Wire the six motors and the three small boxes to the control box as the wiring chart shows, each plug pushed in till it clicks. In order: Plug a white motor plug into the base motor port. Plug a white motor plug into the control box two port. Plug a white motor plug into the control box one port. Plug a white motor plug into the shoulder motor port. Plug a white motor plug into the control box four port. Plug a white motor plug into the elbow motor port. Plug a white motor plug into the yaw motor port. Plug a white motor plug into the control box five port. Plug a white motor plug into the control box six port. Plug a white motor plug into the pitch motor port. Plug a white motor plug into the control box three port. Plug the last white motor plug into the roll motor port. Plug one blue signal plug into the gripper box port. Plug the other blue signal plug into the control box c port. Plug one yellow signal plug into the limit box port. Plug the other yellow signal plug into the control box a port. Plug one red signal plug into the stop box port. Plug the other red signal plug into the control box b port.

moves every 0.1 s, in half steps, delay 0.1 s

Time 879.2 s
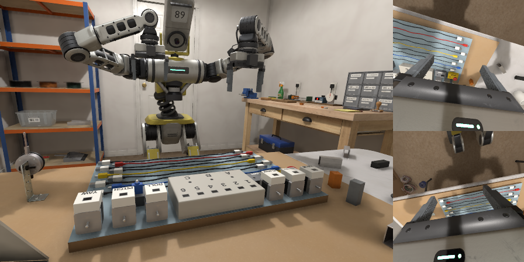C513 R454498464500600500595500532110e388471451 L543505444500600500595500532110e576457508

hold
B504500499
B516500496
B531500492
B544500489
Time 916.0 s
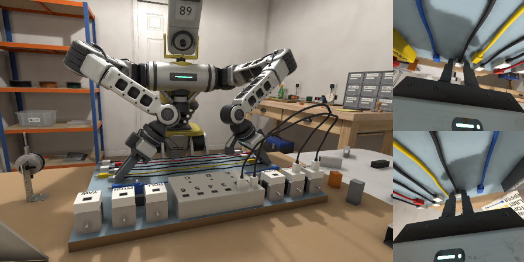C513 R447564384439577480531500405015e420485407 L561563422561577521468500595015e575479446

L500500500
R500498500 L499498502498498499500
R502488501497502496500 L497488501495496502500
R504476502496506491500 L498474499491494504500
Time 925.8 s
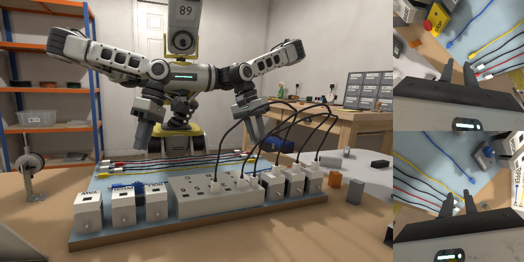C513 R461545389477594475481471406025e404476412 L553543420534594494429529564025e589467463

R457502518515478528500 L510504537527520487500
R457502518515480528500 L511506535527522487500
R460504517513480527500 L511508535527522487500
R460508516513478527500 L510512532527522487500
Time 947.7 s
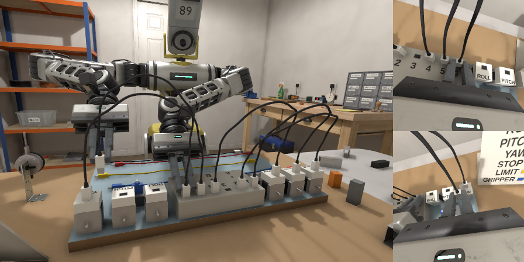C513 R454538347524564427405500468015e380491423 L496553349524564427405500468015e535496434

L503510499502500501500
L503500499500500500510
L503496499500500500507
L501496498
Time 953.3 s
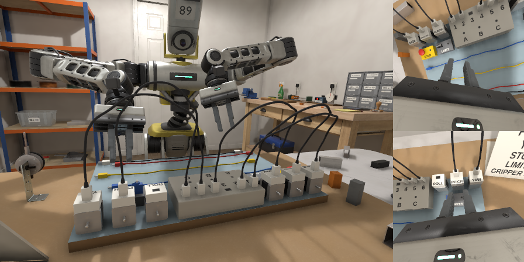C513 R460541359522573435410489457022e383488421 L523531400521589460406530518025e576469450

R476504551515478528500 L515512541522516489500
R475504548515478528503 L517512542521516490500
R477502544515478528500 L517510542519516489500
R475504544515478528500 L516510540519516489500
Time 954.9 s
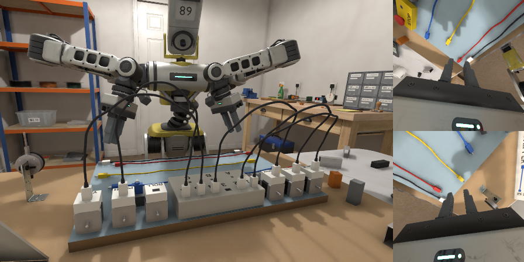C513 R438543397476594475481470406025e381478424 L536540436542591504440524576025e580470453

R475504539515478528500 L515514537521516490500e494502495
R476506537515480528500 L513514536519516489500
R477508536515480528500 L514516534519514489500
R478510534513478527500e521492486 L514520530521514490500e484500487
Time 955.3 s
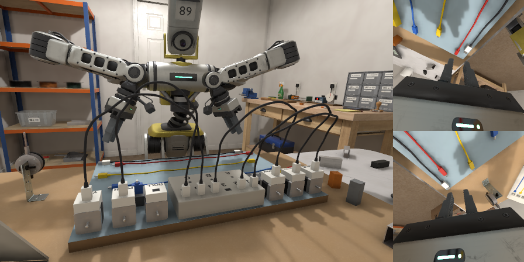C513 R433544405460590480502479402025e384476422 L540544444549586511452516586025e579471451

R480518530514478525500 L512526524521516490500e472494484
R482524522514480525500 L508532515519516489500e471504478
R489532512514480525500 L505532507516512490500
R495536504510482523500 L504530502513510493500
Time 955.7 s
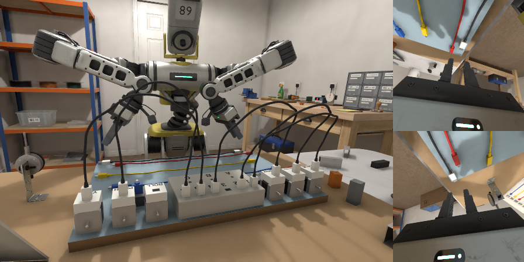C513 R428550411445581481524493403025e392477417 L542551449558579519464505593025e573473446

R497530501509486518500 L502524501509508496500
R498520499506490510500 L500518500508506497500
R500510500503496504500
L500502500
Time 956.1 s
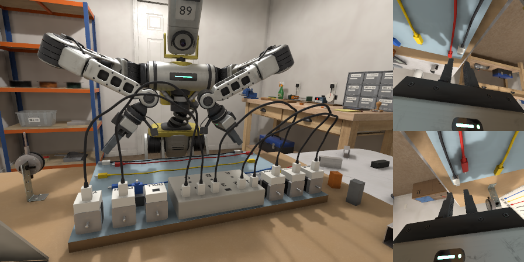C513 R428554411439577480532500405025e397479414 L542555449561576520468500595025e571476444

R500500500500500500500
hold
R500502500 L500502500
R500512500 L500512500
R500522500 L497522501
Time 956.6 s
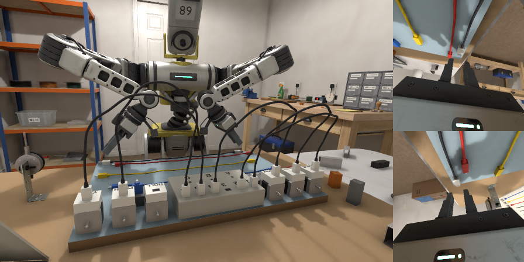C513 R428555411439577480532500405025e398480414 L542555449561577520468500595025e571477444

R500528500 L497526501
R498530499 L498528499
R498528499 L500528500
R500524500 L500524500
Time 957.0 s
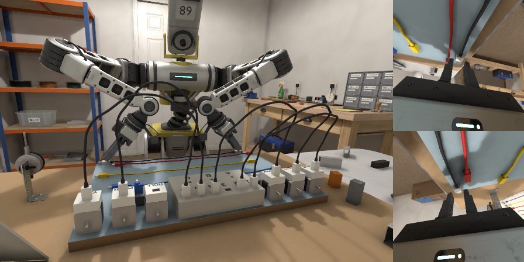C513 R428561411439577480532500405025e399483412 L542561449561576520468500595025e570480443

R502514501 L500514500
hold
hold
R500500500500500500475 L500500500500500500475
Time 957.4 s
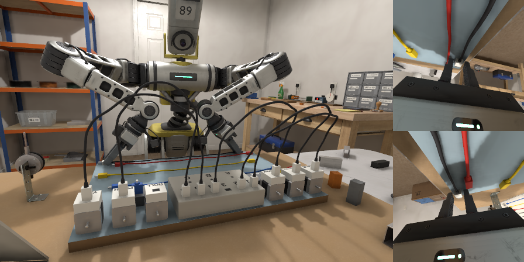C513 R428564411439577480532500405025e400485412 L542563449561576520468500595025e569483442

hold
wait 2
R500498500 L500498500
R500488500497504496500 L498488499495496502500
R502474501496508491500 L496476500491492504500
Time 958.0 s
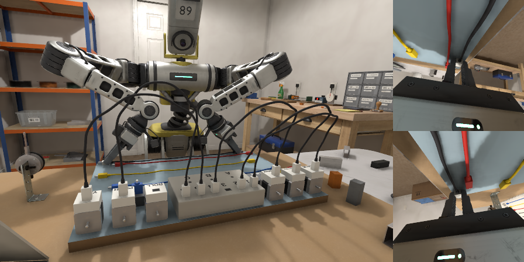C513 R428564411439577480532500405015e400485412 L542563449561576520468500595015e569483442

R505460503494512486500 L494460499485490508500
R507450499491514482500 L494450495481486511500
R511454488487518478500 L493454483478482511500
R515464476486520475500 L493464470476478512500
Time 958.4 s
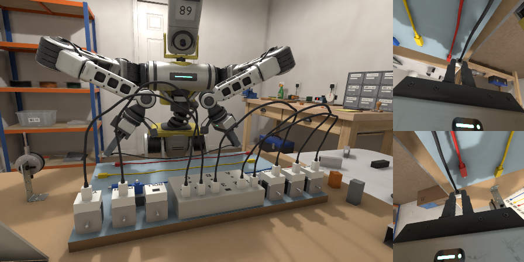C513 R429555411446582481523493403015e393481415 L541555448555582516461508592015e574476446

R516474468486522475500e471484521 L494472459473478513500
R517480462487522473500 L494478454473480513500
R517484462487520473500 L494484454473480513500
R518486460486520475500 L493486452473478513500
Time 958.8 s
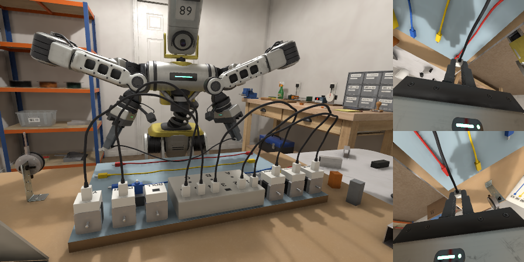C513 R432549405459589480504480402015e386477420 L539549440545589508445521581015e579471451

R518486460486520475500 L494488450472478515500
R517488459487522473500 L496488451472480515500e516492517
R517490457485522472500 L496488451473480513500e511494513
R517490457485520472500 L496488451473480513500e510496512
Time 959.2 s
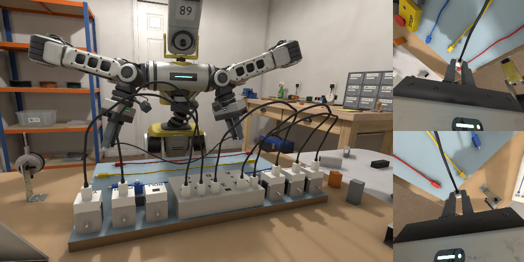C513 R436546396474594476484471406015e382478424 L538546429535594495430530565015e583470455

R519490458486520475500 L496490451473480513500
R517490459486520475500 L496490451473480513500
R517490457485520472500 L496490451472478515500
R517490457485522472500 L494490450472478515500
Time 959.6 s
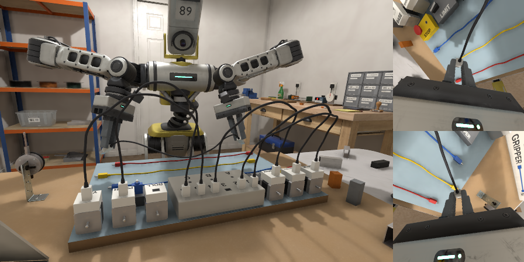C513 R441544385491594468460467414015e378481426 L537543417527594479417534544015e586470458

R517488457487522473500 L494490450473480513500
R517490457487520473500 L497490449473480513500
R517490457486520475500e496502503 L497490449473480513500
R520488456484520474500 L495490448473480513500
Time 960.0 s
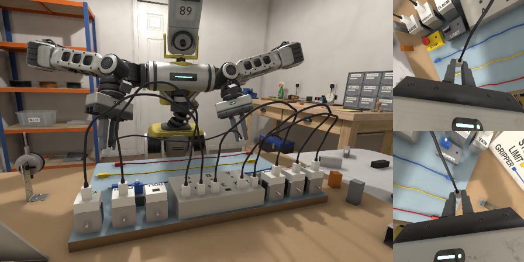C513 R444542377503592460443469424015e377482427 L537541407522591465409532526015e586471458

R523488456485522472500 L493490447472480515500
R520490456487522473500 L492488446472478515500e494508490
R525488456486520475500 L490490445473480513500e487502486
R527488456484520474500 L489492443473480513500e484510483
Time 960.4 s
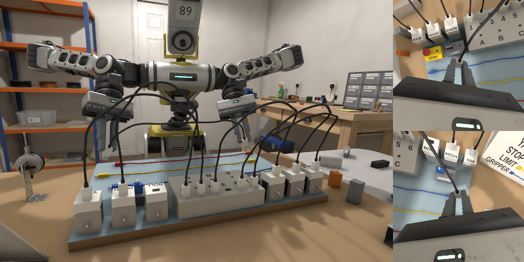C513 R450539366514584448424476440015e378483426 L535538394520583449403524501015e585473455

R532490456485520472500 L485492441473480513500e481514479
R538490457487520473500 L480494438473480513500
R551492461486520475500 L467500433473480513500
R568494468486520475500 L452508431475480514500
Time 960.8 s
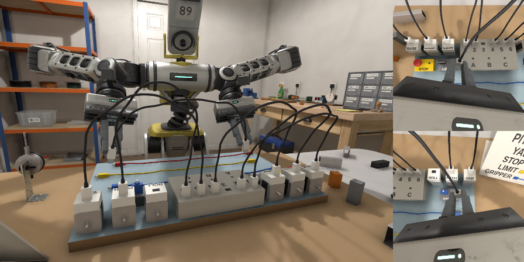C513 R456537358521576438413486453015e381485423 L532537382521575437402515485015e581476451

R582502477489518478500e557510459 L443516432478484511500
R586508481490514484500e569510457 L441522436483488507500
R574516479493508487500 L453526442488492505500
R552520473496506491500 L473528448494496504500
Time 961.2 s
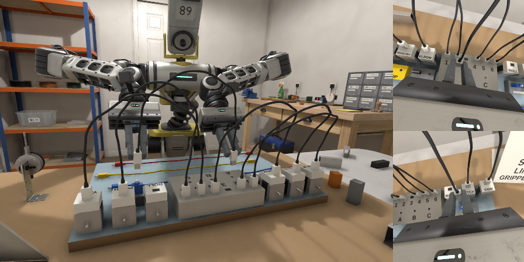C513 R473537352523567429406497466015e393488415 L521540367524566429404503471015e567483441

R531522471 L494526459496498503500
R516518472 L505520469
R504510484 L506512483
hold
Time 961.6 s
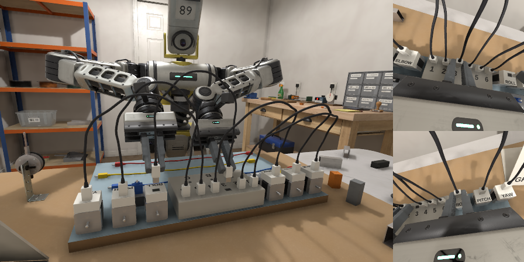C513 R481542346524565427405500469015e402492411 L518546358524564427405500468015e561489438

R500500500
hold
hold
hold
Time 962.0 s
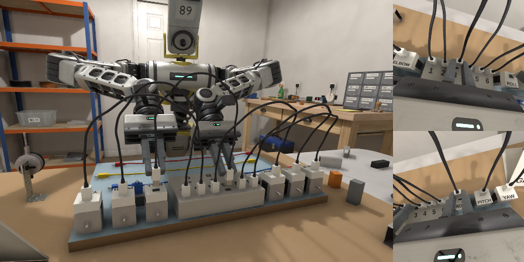C513 R481542345524565427405500469015e402492410 L519546357524564427405500468015e561489438

R500502500 L500504500
R500506500 L500510500
R501510498498500499500 L500512500503500499500
R500512500 L500512500
R500512500 L500512500500500500500
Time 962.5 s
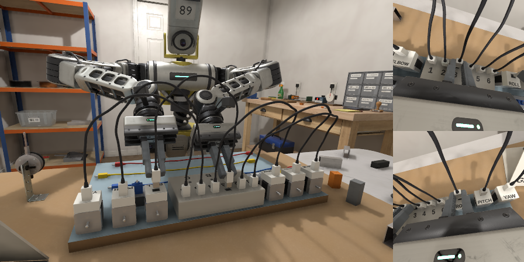C513 R482544345524564427405500469015e402493410 L519548357525565428405501468015e560490438

R500512500 L500512500
R500512500 L500512500
R498514499503500499500 L500514500502500501500
R501516498 L500516500
